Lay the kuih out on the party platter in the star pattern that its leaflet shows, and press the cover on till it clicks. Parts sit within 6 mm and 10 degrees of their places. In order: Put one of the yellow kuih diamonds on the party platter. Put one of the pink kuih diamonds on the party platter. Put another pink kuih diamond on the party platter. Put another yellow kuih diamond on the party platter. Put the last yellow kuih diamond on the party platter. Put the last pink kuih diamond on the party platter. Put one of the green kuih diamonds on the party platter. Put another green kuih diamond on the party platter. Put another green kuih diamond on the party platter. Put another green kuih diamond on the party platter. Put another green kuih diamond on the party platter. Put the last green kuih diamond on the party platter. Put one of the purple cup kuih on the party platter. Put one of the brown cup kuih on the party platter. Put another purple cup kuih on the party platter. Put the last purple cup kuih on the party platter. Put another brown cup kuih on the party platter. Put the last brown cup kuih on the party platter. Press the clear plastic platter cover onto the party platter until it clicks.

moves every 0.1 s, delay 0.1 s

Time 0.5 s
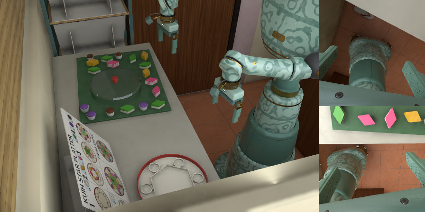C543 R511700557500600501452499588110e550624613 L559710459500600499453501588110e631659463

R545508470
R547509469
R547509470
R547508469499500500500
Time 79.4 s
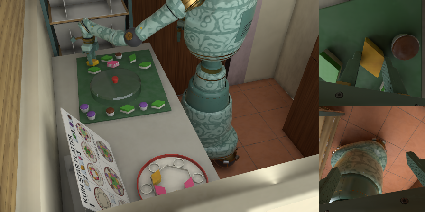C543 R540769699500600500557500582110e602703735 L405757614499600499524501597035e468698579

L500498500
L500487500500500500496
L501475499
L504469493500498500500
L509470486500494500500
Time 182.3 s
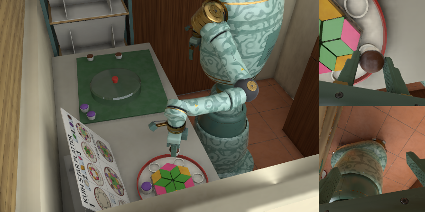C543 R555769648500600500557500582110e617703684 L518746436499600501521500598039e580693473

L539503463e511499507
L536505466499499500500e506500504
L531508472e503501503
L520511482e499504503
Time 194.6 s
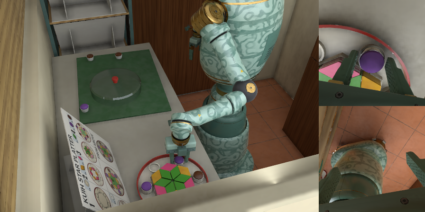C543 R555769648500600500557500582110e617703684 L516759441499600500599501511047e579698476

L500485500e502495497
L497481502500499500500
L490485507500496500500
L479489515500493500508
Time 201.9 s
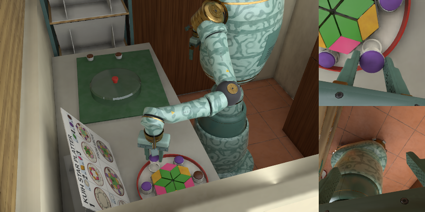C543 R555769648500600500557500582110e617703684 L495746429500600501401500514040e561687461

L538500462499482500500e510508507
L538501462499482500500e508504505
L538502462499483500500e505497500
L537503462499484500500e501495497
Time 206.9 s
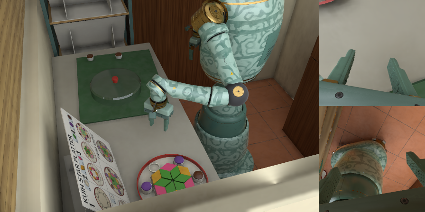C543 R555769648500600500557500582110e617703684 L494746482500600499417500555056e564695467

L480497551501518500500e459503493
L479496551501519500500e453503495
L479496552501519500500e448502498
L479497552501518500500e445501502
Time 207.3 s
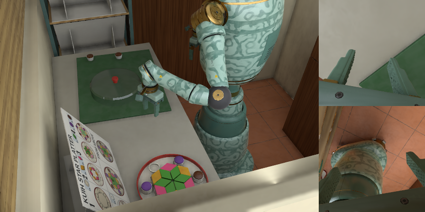C543 R555769648500600500557500582110e617703684 L486745504500600499435501576056e544696465

L480497551501518500500e443501508
L480497551501518500500e443502514
L480497551501518500500e445503521
L479497551501518500500e450506528
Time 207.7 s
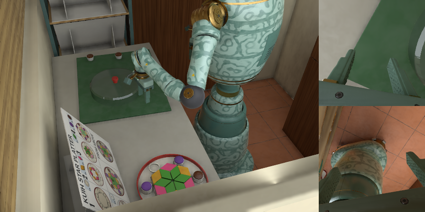C543 R555769648500600500557500582110e617703684 L477743529500600499460501592056e519697471

L479498551501518500500e456511536
L479498552501518500500e462514542
L480498552501517501500e468516546
L480498552501517501500e474515549
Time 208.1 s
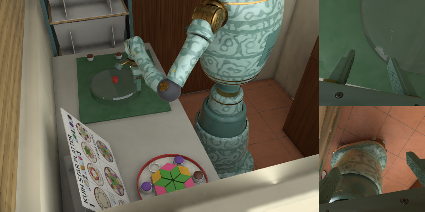C543 R555769648500600500557500582110e617703684 L469743547500600498482502598056e502702489

L480499552501517500500e478513552
L479499552501516500500e482510553
L480500552501516501500e485509554
L480500552501516501500e489506555
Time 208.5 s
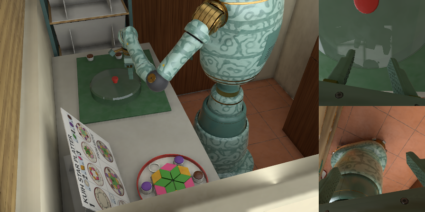C543 R555769648500600500557500582110e617703684 L461743570500600499506501600056e494707512

L480501552501515501500e492502556
L480502550501514501500e495498555
L482504548501513501500
L485505540501511501500
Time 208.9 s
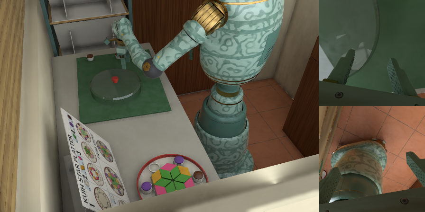C543 R555769648500600500557500582110e617703684 L452744594501600499530500595056e491706536

L489505528501507501500
L493504515500504502500
L497502506
hold
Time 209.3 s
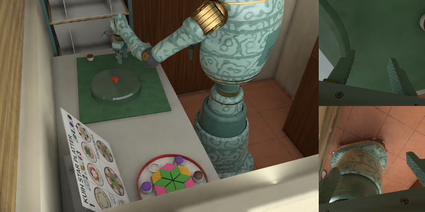C543 R555769648500600500557500582110e617703684 L449746602499600499537501593056e490703544

L500500500501500500500
hold
hold
B501499500
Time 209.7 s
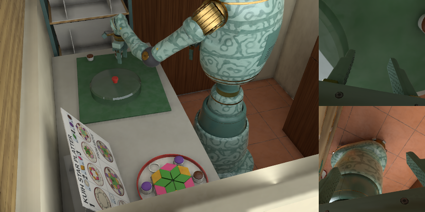C543 R555769648500600500557500582110e617703684 L448746602499600500537501593056e490703544

B505496500
B511492500
B516487500
B520484500
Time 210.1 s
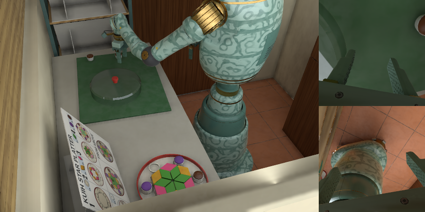C543 R554769652500600500557500582110e616703689 L447746606499600500537500593056e489703549

B524482500
B525480500
B525480500
L501499500 B524481500
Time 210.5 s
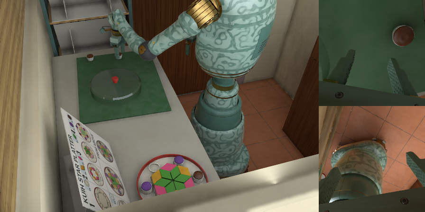C543 R550769664500600500557500582110e612703702 L443746618499600500537500593056e485703562

B522483500
B518486500
B513490500
B507494500
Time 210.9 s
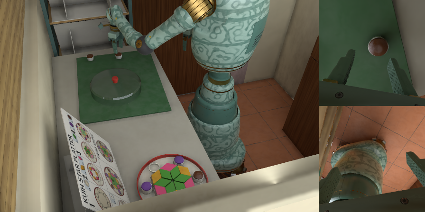C543 R547769675500600499557501582110e609703712 L440746629499600500537501593056e482703571

hold
hold
hold
hold
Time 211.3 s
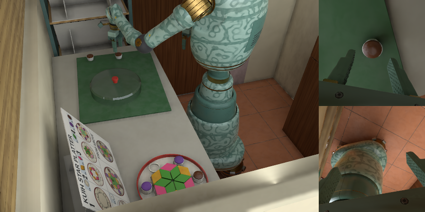C543 R547769676500600500557500582110e609703712 L440746630499600500537500593056e482703572

L500508501
L500517501
L500521500
L500521500
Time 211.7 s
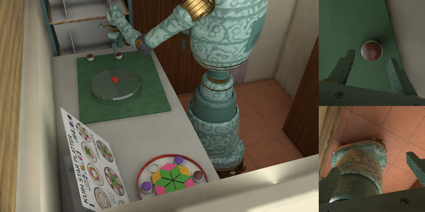C543 R547769676500600500557500582110e609703712 L440751631499600500537501593056e483704573

L500517500
L500511500
L501505500
hold
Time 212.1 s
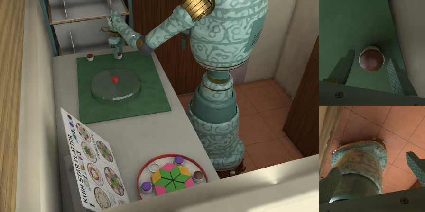C543 R547769676500600500557500582110e609703712 L440758631499600500537501593056e484705573

hold
hold
L500500499500500500480
hold
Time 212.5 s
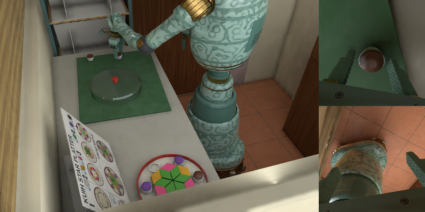C543 R547769676500600500557500582110e609703712 L440758631499600500537501593041e484705573

L500499500
hold
L501493498
L501483495
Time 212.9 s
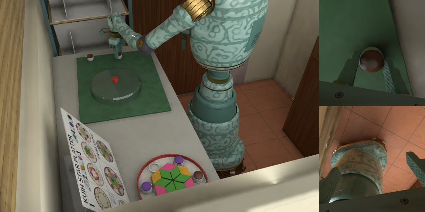C543 R547769676500600500557500582110e609703712 L440757630499600500537500593039e484705572

L504475485
L508471470
L511472458
L513477452
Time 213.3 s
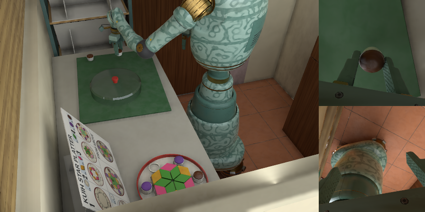C543 R547769676500600500557501582110e609703712 L443744617498600501537500593039e483707560

L514482449e496492444
L514486447e495485438
L515490446
L515493446
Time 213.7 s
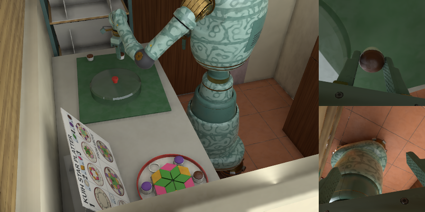C543 R547769676500600500557500582110e609703712 L449739597498600500537500593039e483703535

L515494446
L515496445e521485448
L515497445e527484450
L515497445e530481452
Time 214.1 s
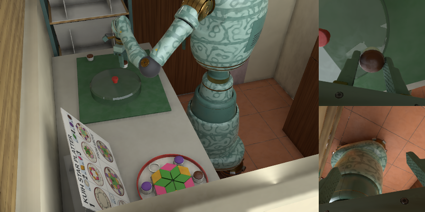C543 R547769676500600500557501582110e609703712 L455737574499600500537500593039e491696512

L515497445e534481456
L515498445499501499500e539487463
L515497445e544494471
L515497445e548500479
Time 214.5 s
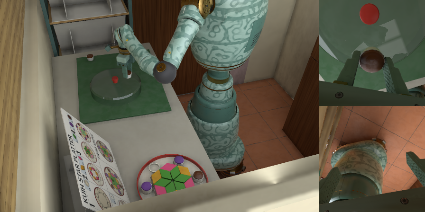C543 R547769676500600500557501582110e609703712 L462735548499600501538499592039e509691496

L515497445499500500500e549503485
L515497445e548503490
L515497444e545503495
L515498444e541504499
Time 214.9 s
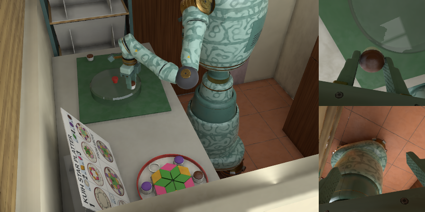C543 R547769676500600500557500582110e609703712 L467734527499600501539499592039e530693491

L516499445e537504502
L516499445e532504504
L516500445e527504505
L515501445499500500500e521505506
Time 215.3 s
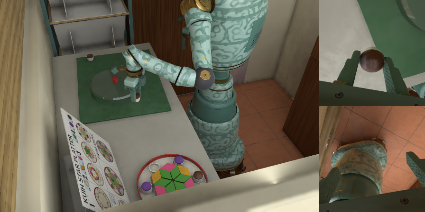C543 R547769676500600500557500582110e609703712 L473734504499600501539499592039e544695493

L515502445e516506507
L516503445e511506507
L516504445e506506506
L516505445e500506505
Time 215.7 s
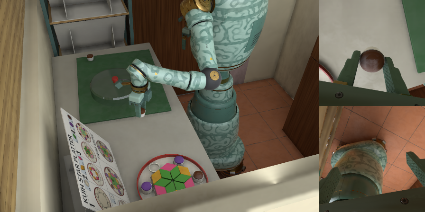C543 R547769676500600500557500582110e609703712 L479735481499600501539499592039e549698495

L515506446499501500500e495507505
L515507446e490507504
L516510446
L516512447
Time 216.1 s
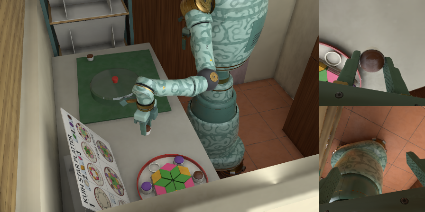C543 R547769676500600500557500582110e609703712 L486739455499600501540499592039e544700496

L515516449
L514521452
L511524463
L507523479
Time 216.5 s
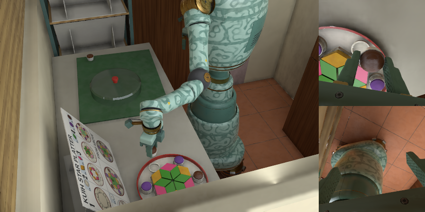C543 R547769676500600500557500582110e609703712 L490747438499600502540499592039e536697494

L504517491
L502509498
hold
hold
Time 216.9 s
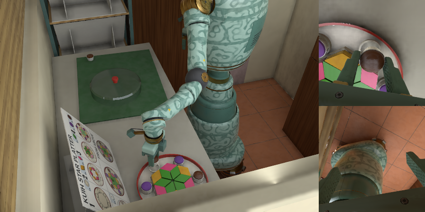C543 R547769676500600500557500582110e609703712 L491751436499600500540500592039e535697494

L501500500
hold
hold
hold
L500500501
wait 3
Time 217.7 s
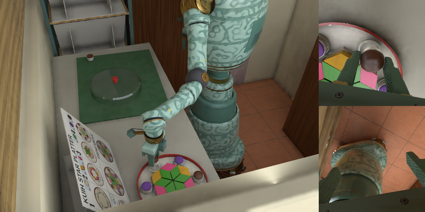C543 R547769676500600500557500582110e609703712 L491751436499600500540500592039e535697494

L501499498
L501500497
L501501497
L501501498
L501501498
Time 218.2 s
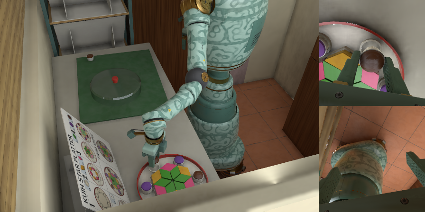C543 R547769676500600500557500582110e609703712 L491752435499600500540500592039e535696493

L501503499
L500507500
L500510501
L500511500
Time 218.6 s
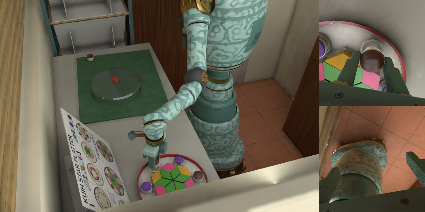C543 R547769676500600500557500582110e609703712 L492754435499600500540500592039e534697494

L501511500
L500508500
L500505500
L500502500
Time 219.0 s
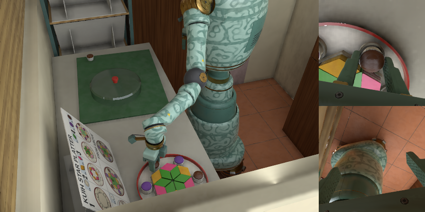C543 R547769676500600500557500582110e609703712 L492759435499600500540500592039e533697494

hold
hold
L500500500500500500514
L500500500500500500508
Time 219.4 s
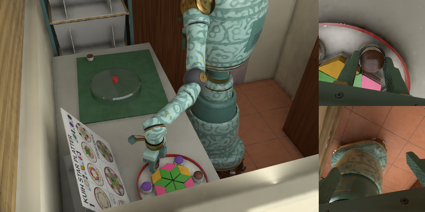C543 R547769676500600500557500582110e609703712 L492759435499600500540500592050e533697494

hold
hold
L500494500
L500484500
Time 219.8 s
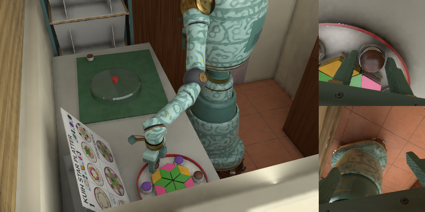C543 R547769676500600500557500582110e609703712 L491757435499600500540500592047e534697494

L498480506
L493482516
L485486528500500500508
L478488539e502517515
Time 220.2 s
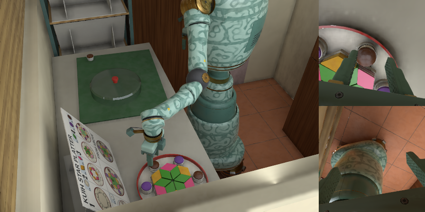C543 R547769676500600500557500582110e609703712 L488750441499600499540501592049e537700496

L475490547e500518516
L474492549e499515514
L474494550
L474494550
